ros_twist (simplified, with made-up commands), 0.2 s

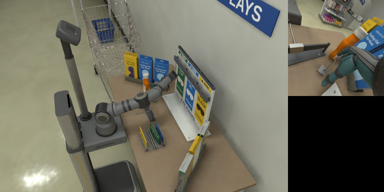R 491 195 99, -14 -8 -99, -50 86 0, 61, tips 13 -11 103, 12 89 103, 5 37 62. Base. Camera 10 -1111 1344, 21 70 -68, 95 -30 -3

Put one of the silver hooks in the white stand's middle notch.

twist: {linear: {x: -0.024, y: -0.012, z: 0.001}, angular: {x: 0.15, y: -0.25, z: 0.00}}
gripper: {position: 0.044}
thumb: {thumb_x: -0.001, thumb_y: 0.060, thumb_z: 0.004}
index: {index_x: -0.001, index_y: -0.076, index_z: 0.008}
middle: {middle_x: 0.000, middle_y: 0.000, middle_z: 0.000}
cmd_vel: {linear: {x: 0.000, y: 0.000}, angular: {z: 0.00}}
